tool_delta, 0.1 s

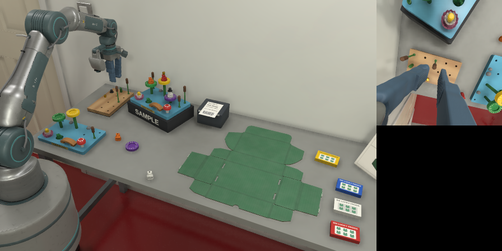R -361 745 1451, 0 100 -1, -43 -1 -90, 24. Base. Camera 901, 0 57 82, 100 1 0

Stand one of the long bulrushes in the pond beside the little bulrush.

R502495499501500500500 B500500500
